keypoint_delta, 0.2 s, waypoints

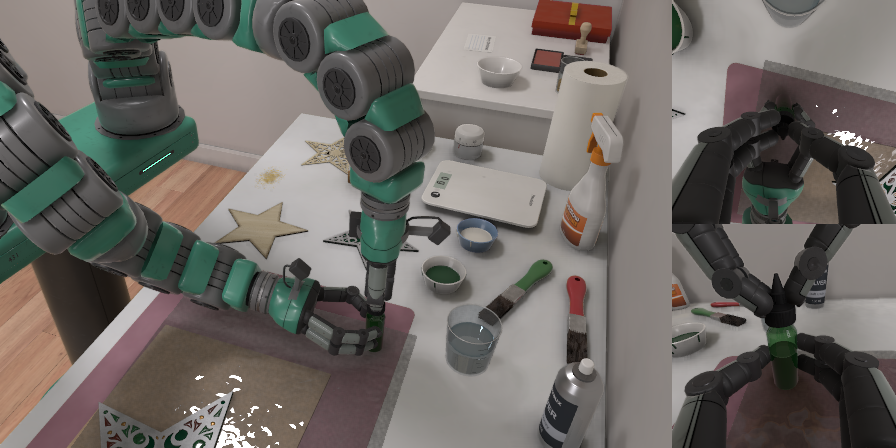R 53 636 594, 95 17 -25, -26 0 -97, 20, tips 0 -19 145, 12 18 146, -12 18 146. L 59 575 593, -1 100 -2, -16 -2 -99, 7, tips 0 12 144, 12 -12 146, -12 -13 147. Camera 678, 0 61 80, 100 0 0

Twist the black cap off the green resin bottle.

R501501501496500485503500514t500514495i500489496m500488496 L500498499510500508490500493t500489495i500510496m500511496
